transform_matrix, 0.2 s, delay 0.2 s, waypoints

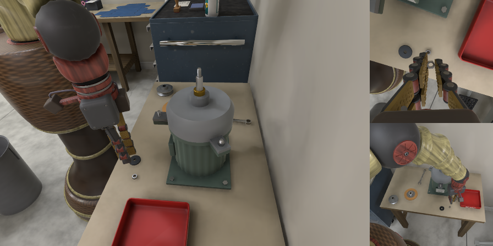R 574 -149 833, 3 2 -100, 74 -68 1, 12. Camera 881 -316 1191, -45 60 -66, 83 55 -6
matrix: 0.676 0.736 0.026 0.574 0.736 -0.677 0.020 -0.149 0.032 0.006 -0.999 0.833; gripper: 0.012

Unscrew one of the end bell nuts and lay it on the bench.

matrix: 0.867 0.499 0.014 0.571 0.499 -0.867 0.004 -0.179 0.014 0.003 -1.000 0.788; gripper: 0.010
